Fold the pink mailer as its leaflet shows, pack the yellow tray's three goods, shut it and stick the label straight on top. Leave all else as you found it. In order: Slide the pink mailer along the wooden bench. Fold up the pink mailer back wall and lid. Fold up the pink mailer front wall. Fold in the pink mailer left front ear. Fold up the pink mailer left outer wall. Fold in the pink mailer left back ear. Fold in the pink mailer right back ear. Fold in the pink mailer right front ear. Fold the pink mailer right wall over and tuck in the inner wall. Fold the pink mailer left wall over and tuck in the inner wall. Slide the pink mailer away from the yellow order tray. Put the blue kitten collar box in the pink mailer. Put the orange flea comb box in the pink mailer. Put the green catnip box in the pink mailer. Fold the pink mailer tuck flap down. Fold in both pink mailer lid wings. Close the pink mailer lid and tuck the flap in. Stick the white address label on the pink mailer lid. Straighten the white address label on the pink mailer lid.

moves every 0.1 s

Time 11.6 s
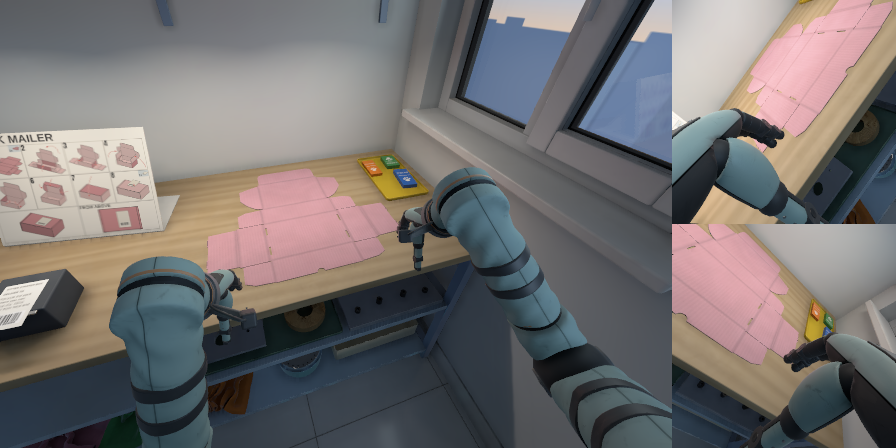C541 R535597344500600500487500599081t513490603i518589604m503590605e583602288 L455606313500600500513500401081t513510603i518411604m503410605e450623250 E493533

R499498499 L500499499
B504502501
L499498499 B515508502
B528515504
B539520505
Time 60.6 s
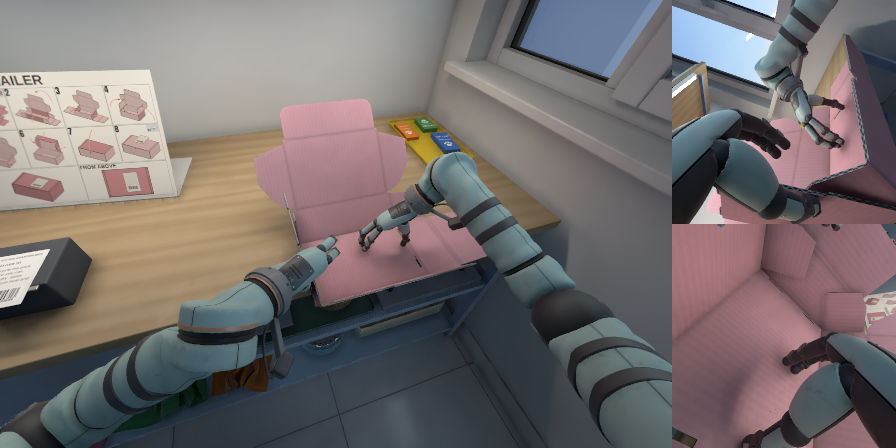C546 R528618348498600500401498485077t513496603i518586605m503586605e582590291 L491595315506579561432548444053t514493605i518427605m503427605e412608258 E493533

Rm501502501 L487493491491488494500
L490496489492487494500
L493497486492487494500t500499500
L494498485492487495500t499501500
L494498487493487495500t498502499
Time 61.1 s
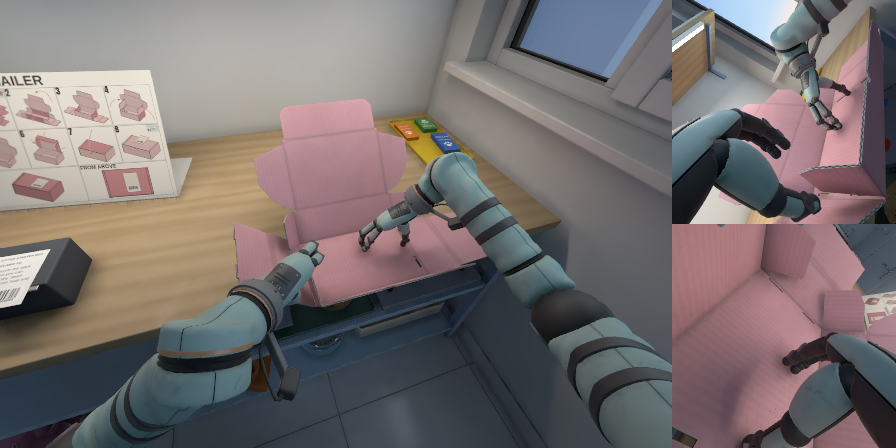C546 R528618348498600500401498485077t513496603i518586605m503586605e582590291 L487593308502587549452544424052t514492605i518427605m503427605e423615253 E493533

L496499492496492497500
hold
hold
hold
hold
hold
hold
hold
Rt501501500
hold
hold
hold
hold
hold
Rm501502502
hold
hold
hold
hold
hold
hold
hold
Rt502501500
Rm501502501
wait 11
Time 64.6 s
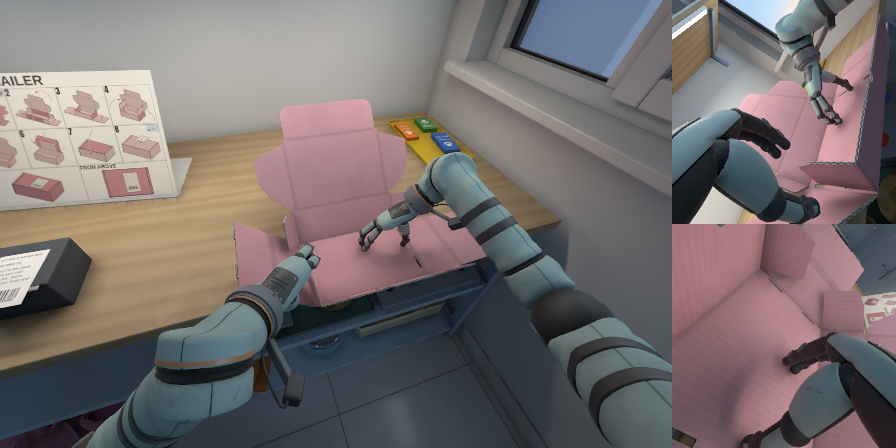C546 R528618348498600500401498485078t513496603i518586605m504586605e582591291 L486593306501588547457543421054t513494604i518427605m503427605e427618251 E493533

L495494504494503498500t500498500i500501500m500501500e503497507
Rt503501501 L492489508488506496500t500495500i500502500e503491516
Rm501502501 L491488511487507496500t501483499i500510500m500505500e502488519
L491489512488507498500t500495500i500504500
L492492514491509500500t500498500i500505500m500505500
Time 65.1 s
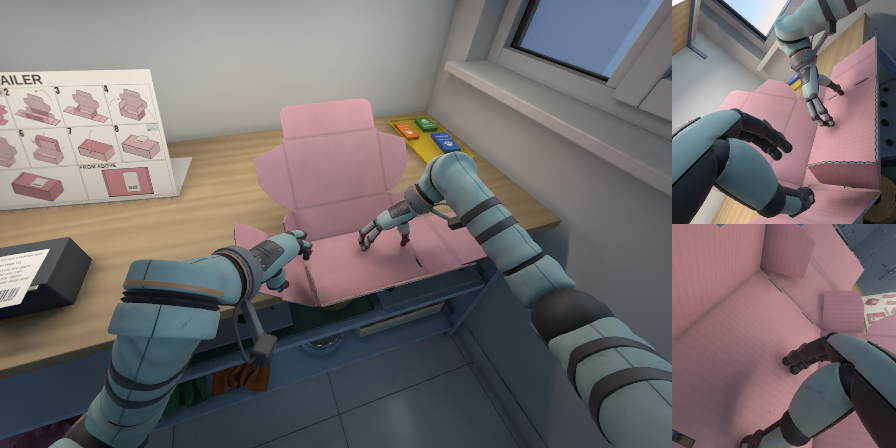C546 R528618348498600500401498485078t513495603i518586605m504585605e582590291 L484589309509594532452532419041t513485604i518433606m503430605e428613259 E493533

L493496518494510502500t499500501i500504500m500505500
L494500522497511504500m500505500
L495503525499512506500t500497500i500505500m500505500
Rm500503501 L496506527501513508500m500501500e498491510
Rt503502500 L496507527502513508500t501489497i500508498m500503499e501492509
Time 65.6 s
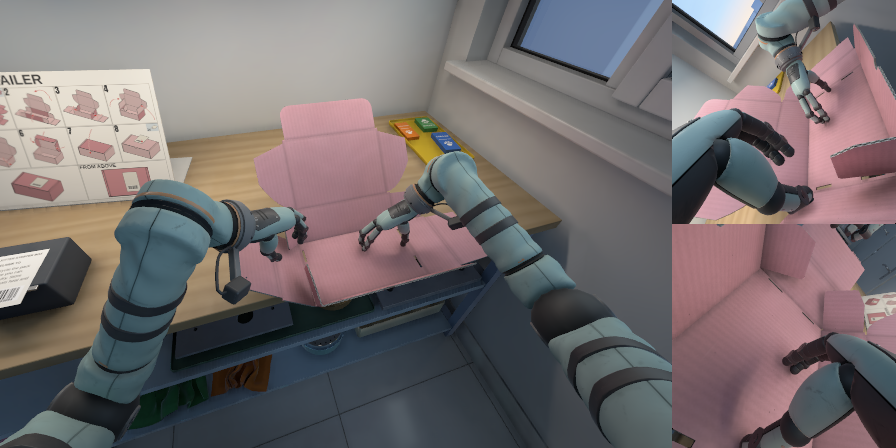C546 R528618348498600500401498485077t514495604i518586605m504585605e582590291 L480589320507597522433521429033t513483605i518438606m503437605e425606266 E493533

Rm500504501 L496507527502513508500t500498500i500502500m500501500e501490510
L496507528502513508500t500492499i500505499m500504500e501489511
L496507528502513508500t500504501i500496501m500501501e502488512
L496507525502512508500t500504501e503488511
L497504515502508505500
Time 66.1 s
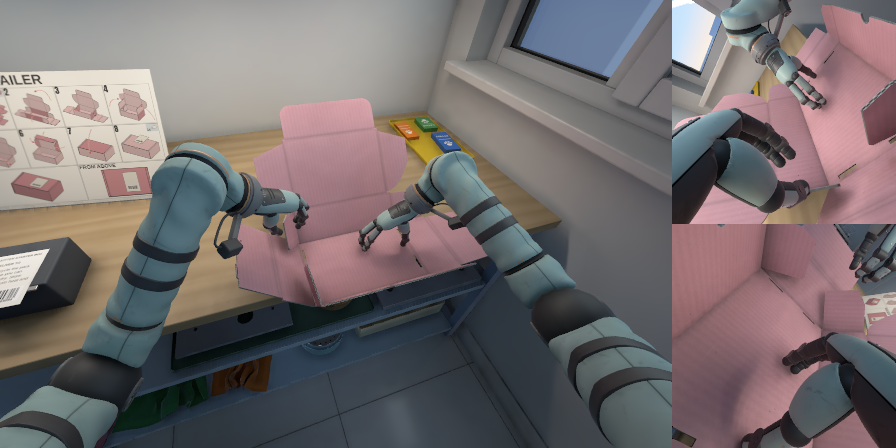C546 R528618348498600500401498484077t513496604i518586605m503586605e582590291 L478593336498597524415511449024t513478604i518442605m503440605e425600272 E493533

L499500505
hold
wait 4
L499500500
hold
hold
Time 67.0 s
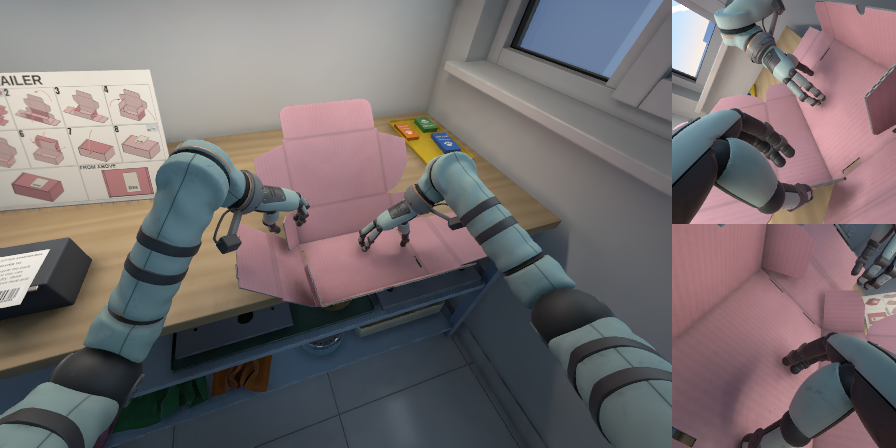C546 R528618348498600500401498484077t513496604i518586605m503586605e582590291 L477594338496597525412509453030t513482605i518439606m503439606e425599272 E493533

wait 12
Rm500503502
hold
hold
hold
hold
hold
hold
hold
Rm501503500
L499503502
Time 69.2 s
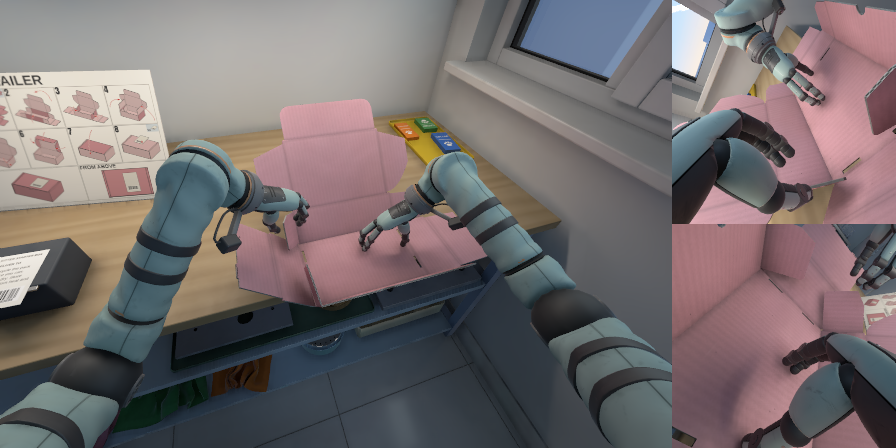C546 R528618348498600500401498484077t513496604i518586605m503586605e582590291 L477594338496597526412509453030t513482605i518439606m503439606e425599272 E493533

L497513508500500497500
L496522512499501495500
L498525512499501494500
Rm500503501 L504524509500500494500
L513518504501500496500
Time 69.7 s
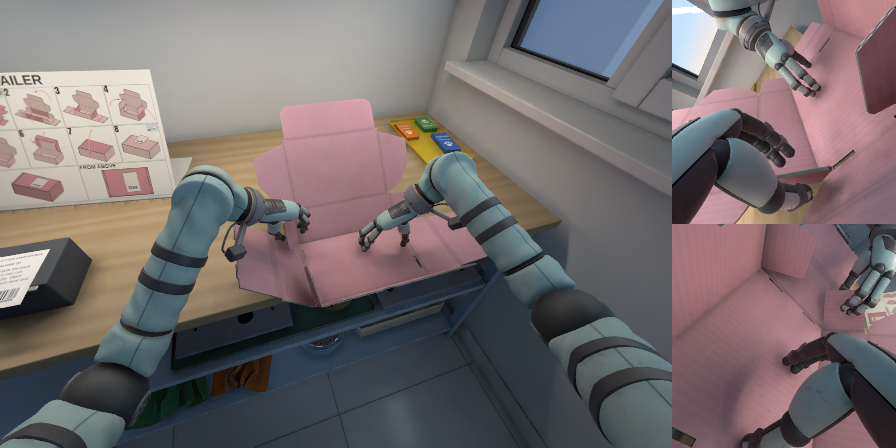C546 R528618348498600500401498484077t514496604i518586605m504586605e582590291 L478606343506597524413517454030t513482605i518439606m503439606e427604268 E493533

L519511501500500500500e507502500
L522505499500500507500e505492509
L519502498500499511500t500498500i500501500m500501500e507489512
L509500498500499507500t500493499i500504499m500502499
Rm500503502 L501499498500500502500t501486497i500509498m500505499
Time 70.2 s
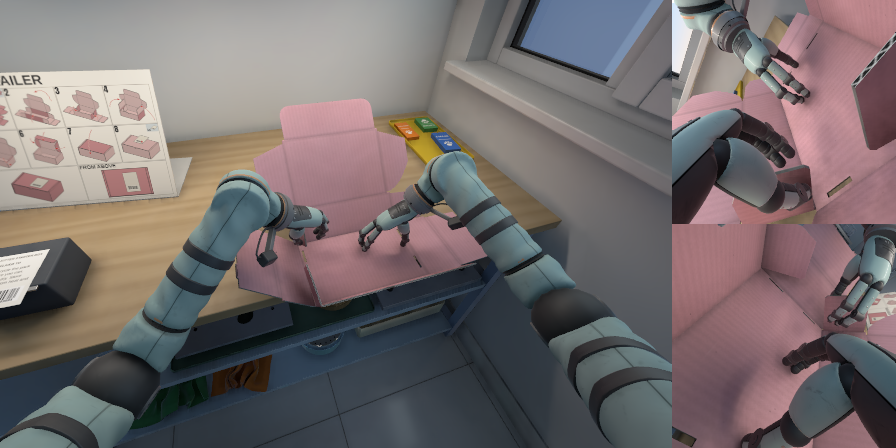C546 R528618348498600500401499484077t514496604i518586605m503586605e582590291 L486609343495597524412507453026t513480604i518441605m503441605e431602271 E493533

L497499499t502476492i499515496m500508497
L497499499t502478492i499513496
L497499499t503477489i499514494m500508497
L497499499t502487493i500509496m500504498
L497499499t502486492i500512494m500504498
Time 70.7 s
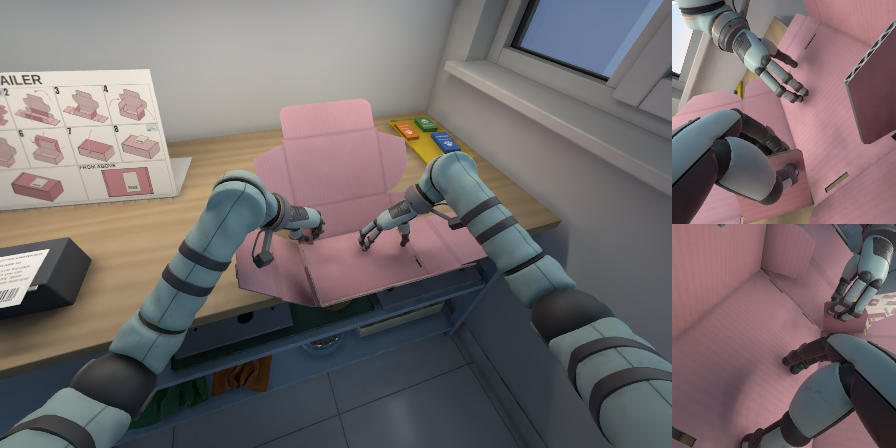C546 R528618348498600500401498484077t514496604i518586605m503586605e582590291 L485609342495597525412507453000t514461599i517451602m503450602e430603270 E493533

L497499498t502482491i500517493m501507498
L497500498
L497500499i500518492m501508498
L497500500t503480489i500519491m500509497
Lt503479488i500519491m500509497
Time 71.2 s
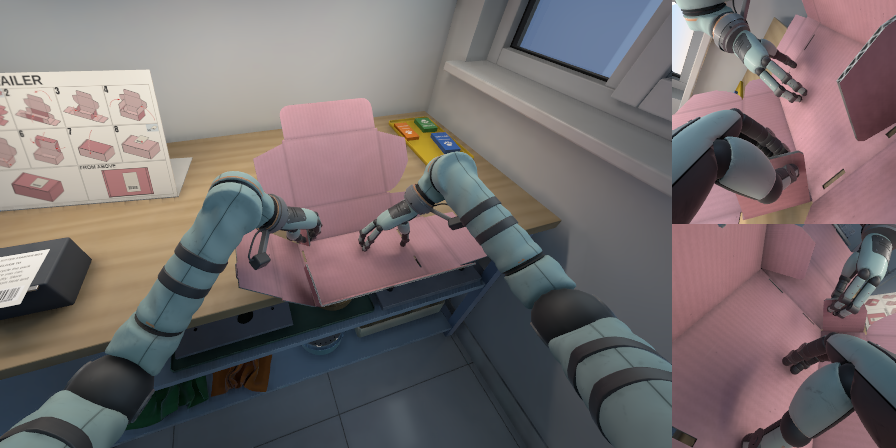C546 R528618348498600500401498484077t513496604i518586605m503586606e582590291 L484608342495597525412507453000t513462600i516453603m504451603e429603270 E493533

hold
Rm501503500
hold
L500503500
L503509495
Rm501502501 L506516492501499501500
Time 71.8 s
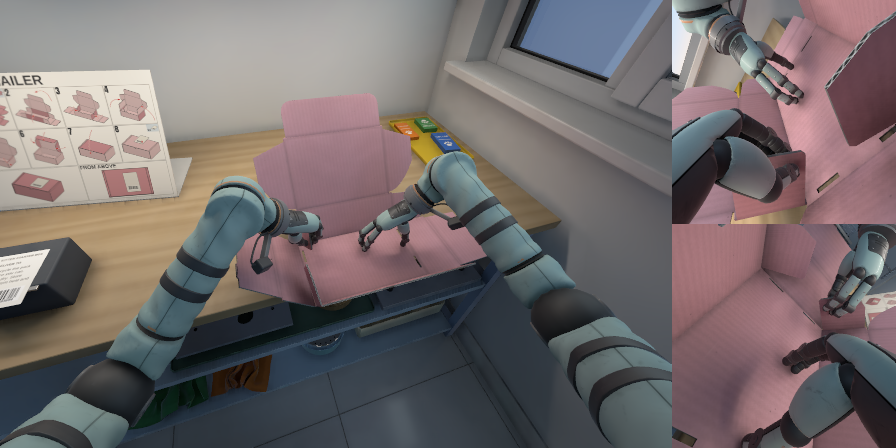C546 R528618348498600501401499485077t513496604i518586605m503586605e582590291 L485610341495597525412508453000t514461600i518453604m504452603e429604269 E493533

L507520493502496504500
L507521495502495505500e500507493
L505523498502496504500t503479488i499520490e495503496
R500507499 L503521500501497503500e497503496
R500500499 L501514500
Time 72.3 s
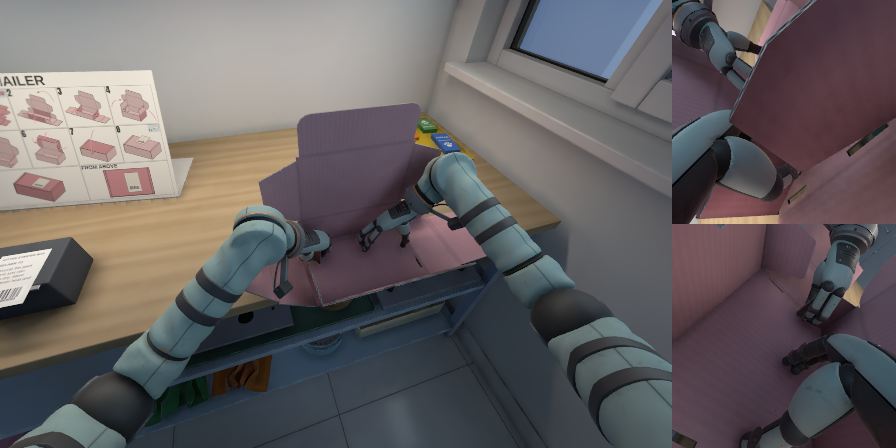C546 R528619348499600500401499485076t515497604i518586605m503586605e583591292 L489618339487595529415505448000t515461600i517452604m504453603e429607267 E493533

R500491499 Lt502478487i499519491m500507497
R500483500t498498501m502502501 L500511501
R503480501499502499500t497499501i500497500m500496500
R510482502497509500500t497499501
R516483502495514500500t498503500i500496500m499498499
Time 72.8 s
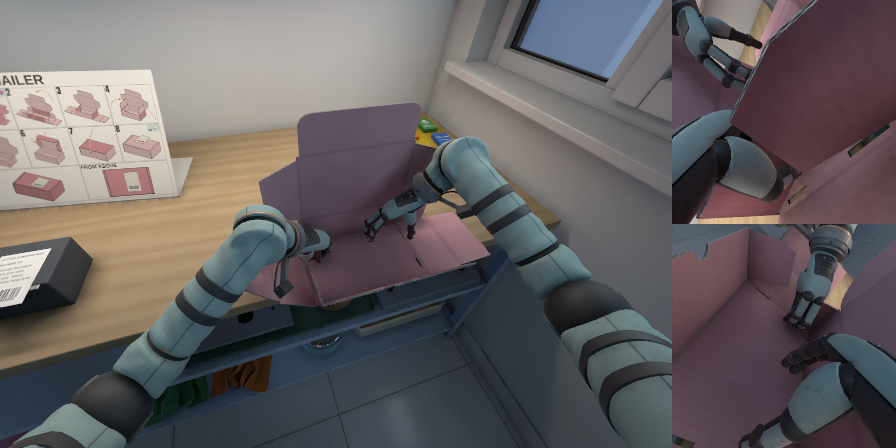C546 R531610348500600497400500494075t514496605i517583605m504585606e586586293 L489618338487595529415505447000t516462600i518452604m504453603e429607266 E493533

R519484501494516500500m499496499
R519485502494517501500t499504500i500496500m499496500
R519486504493517501500t500503500m500495500
R520489506493516502500t500505500i500495500m500495500 L500512500499500501500
R520492509493515503500t500504500m500495500
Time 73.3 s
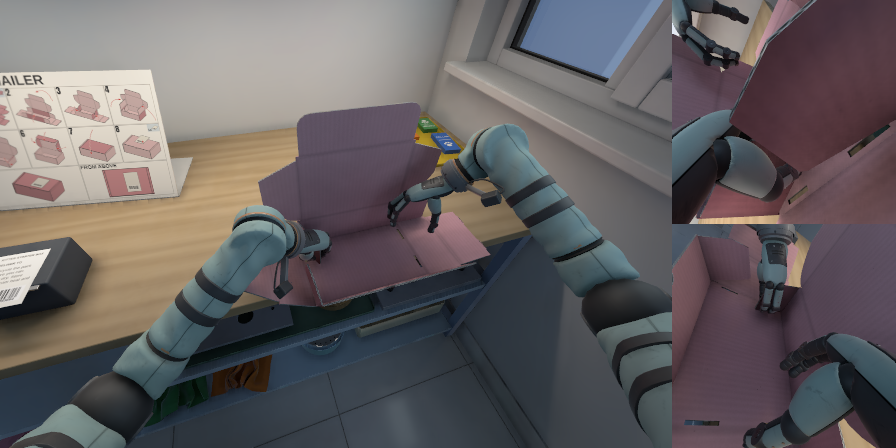C546 R540603349496599487403499522066t513501605i517578605m503580605e595582290 L488618338488595529415505447000t516462601i518453604m504454603e429607266 E493533

R521494511493515503500t500504500i500495500m500495500
R521497513493516503500t500504500m500495500
R521499514493516503500t500507500i500496500m500498500
R522500515493515504500t499500500i500499500e501499500
R522500516493515504500t500504500i500495500m500495500
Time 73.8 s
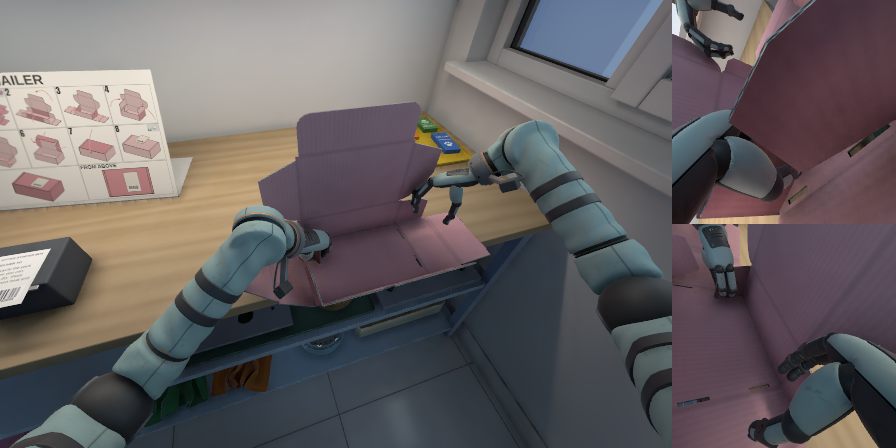C546 R553601356482595475415498553054t513507605i517572605m503574605e598579289 L488618338488595529415505447000t516462601i518453604m504454603e429607266 E493533

R521501516493516504500t500504500i500495500
R522500516494516504500t500504500m500495500
R522500516493515504500t500504500i500495500m500495500
R519500514494513504500t500504500m500495500
R510501507497508502500t501510499i500493499
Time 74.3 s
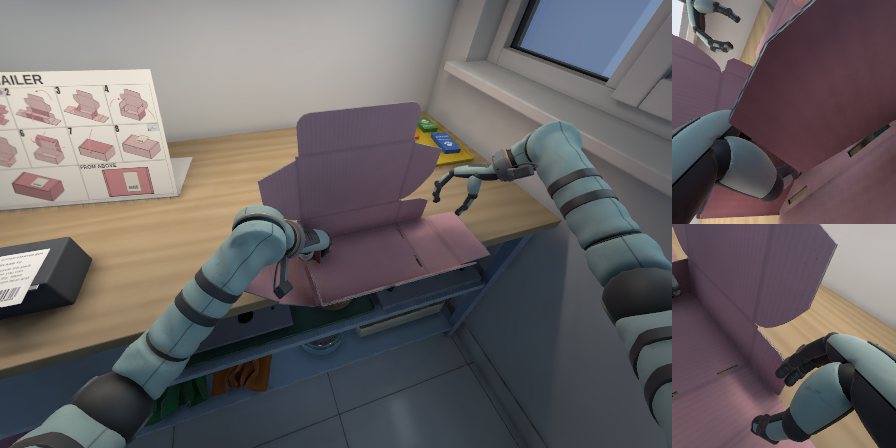C546 R562601364468590470432500573042t513511605i517566605m503567605e598576290 L488618338488595529415505447000t516462601i518453604m504454603e429607266 E493533

Rt500499500i500499500m500499500
R500500501t499500500m500499500
Rt500499500i500501500
Rt500507499i500496499m500498499
Rt500503500i500498500m500497500
Rt500508499i500495500m500497500
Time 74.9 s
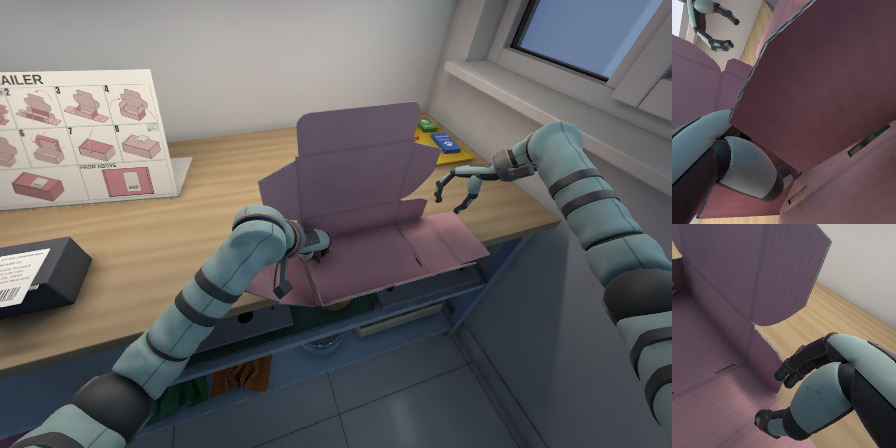C546 R563601364467590471433500575032t513518604i517561605m504564605e598576290 L488618338488595529415505447000t516462601i518453604m504454603e429607266 E493533

Rt500499501i500502501m500500501
Rt500501500i501500500m500499500
Rt501509498i500494499m500496499
Rt500501500i500499500m500499500
Rt500507498i500495499m500497499
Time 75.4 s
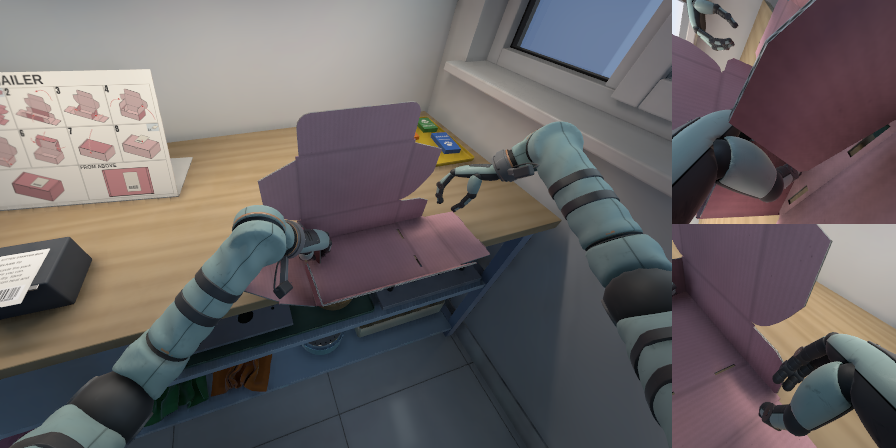C546 R563601364467590471433500574023t513524603i518558605m504560605e598576290 L488618338488595529415505447000t516462601i518453604m504454603e429607266 E493533

Rt499498501i500500501m500498500
Rt500505499i500496499
Rt500496501i500502500m500501500
Rt500500501i500498501m500496501
Rt500503500i500497500m500499500
Rt500499500i500501500m500500501
Rt500501500i500498500m500499500
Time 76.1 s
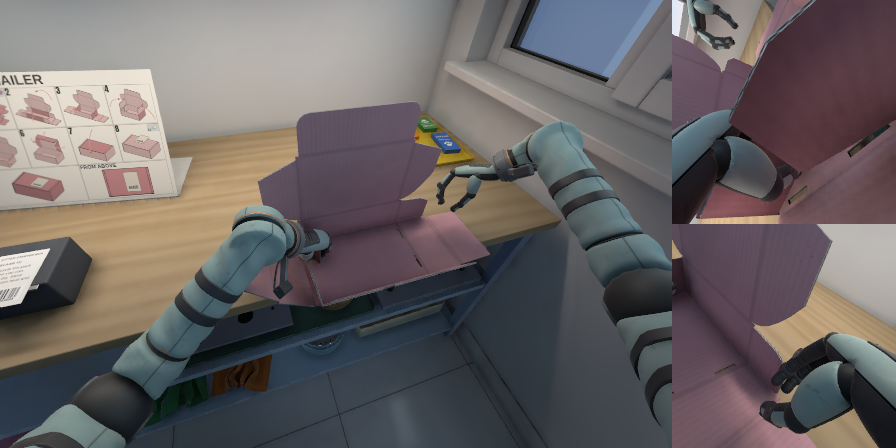C546 R563601364467590471433500574018t513525604i518555605m504557605e598576290 L488618338488595529415505447000t516462601i518453604m504454603e429607266 E493533

Rt501508498i500494499m500496499
Rt500502500i500498500m500496499
Rt500504499i500497499
Rt501513496i500491497m500495499
Rt500499501i500500501m500498501
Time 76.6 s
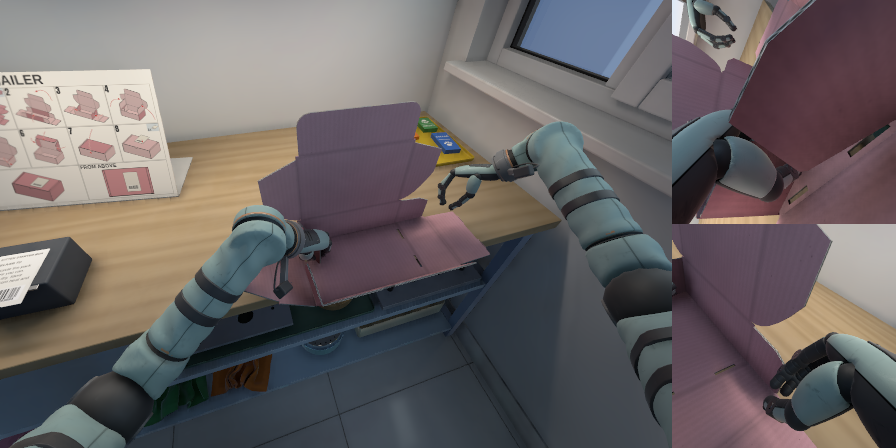C546 R563601364467590471433500574004t513533602i518548603m504552604e598576290 L488618338488595529415505447000t516462601i518453604m504454603e429607266 E493533

Rt500503500i500498500m500499500
Rt499492503i500505502m500501501
Rt500498501i500501500m500499500
Rt501508497i500494498m500496499
Rt500500501i500499500m500497500
Rt500505498i500497499m500499499
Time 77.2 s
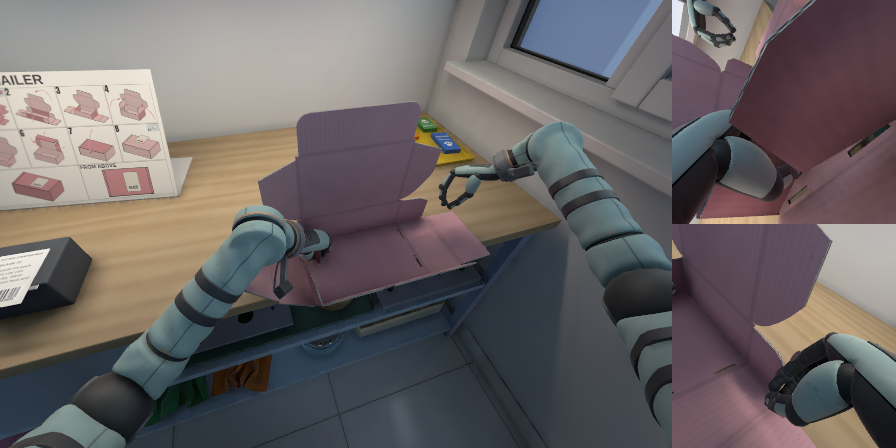C546 R563601364467590471433500574003t513533604i518548604m504549605e598576290 L488618338488595529415505447000t516462601i518453604m504454603e429607266 E493533

Rt499495502i500504502m500501501
Rt500499500i500501500m500501500
Rt501511496i499494498m500496499
Rt500500501i500498500m500497500
Rt500505499i500497500m500499500
Rt499494502i501503501
Rt500498500i500501500
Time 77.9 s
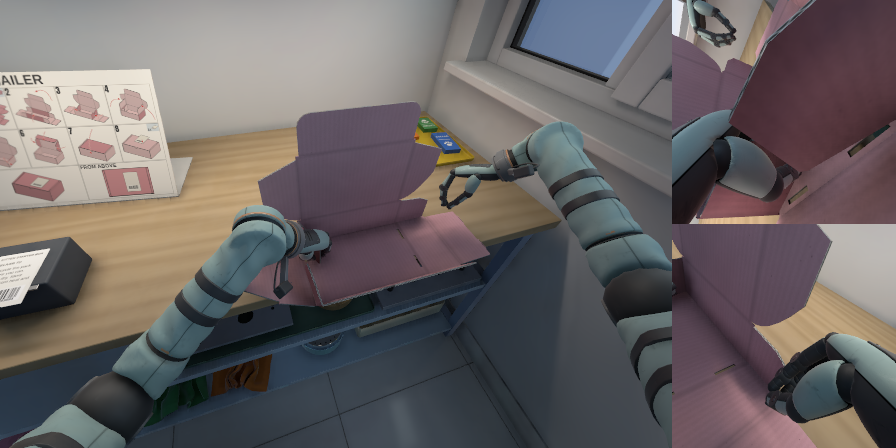C546 R563601364467590471433500574001t513534604i518547605m504548605e598576290 L488618338488595529415505447000t516462601i518453604m504454603e429607266 E493533

R499502506499501500500t501507497i500495498m500497499
R497507520498506502500t500501501i500498501m500498501
R492512531498510503500t500501501i500498501m500496501
R488514532498511503500t499499502i500498501m500497501
R483513527498509503500t500502500i500496500m500498500
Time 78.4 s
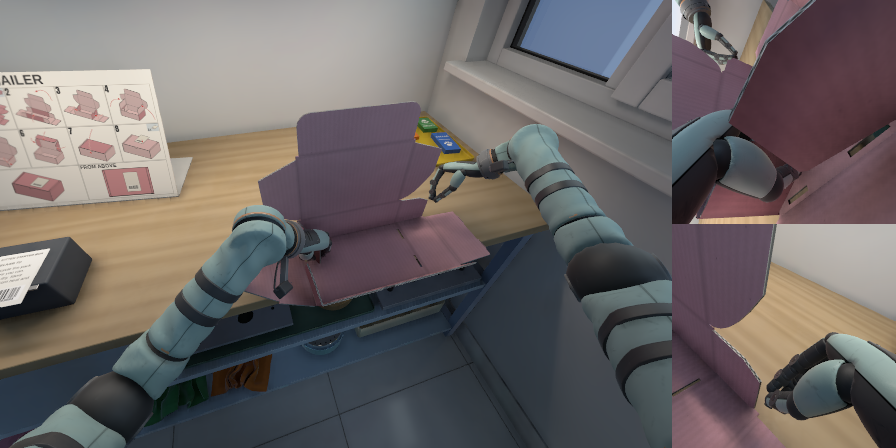C546 R559606376459587472444500583000t513535605i518545606m504544606e588573297 L488618338488595529415505447000t516462601i518453604m504454603e429607266 E493533

R473512518499506501500t502515493i499488495m500495497
R470510509t504529485i498480490m501490495
R482505504t505533479i497476486m501488493
Rt504524487i498482491m500492496
Rt503514492i498489494m499495497
